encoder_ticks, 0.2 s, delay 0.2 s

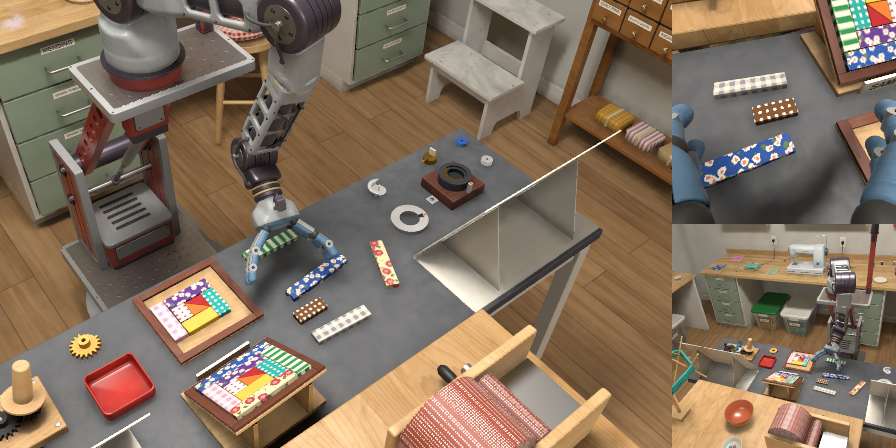R joints -15 72 131 24 -76 102, 616 31 80, 80 -19 -57, -24 -97 0, 126, tips 18 -87 139, 18 86 139, -18 87 139, -18 -87 139. Torso joints 614. Base. Camera 1393 -540 1200, -53 46 -72, 62 78 5
1874,2871,3541,2323,1181,3205,126,18,-87,139,18,86,139,-18,87,139,-18,-87,139,614,0,0,2048

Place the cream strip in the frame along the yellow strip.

1879,2869,3522,2155,1173,3121,126,18,-87,139,18,87,139,-18,87,139,-18,-86,139,614,0,0,2048
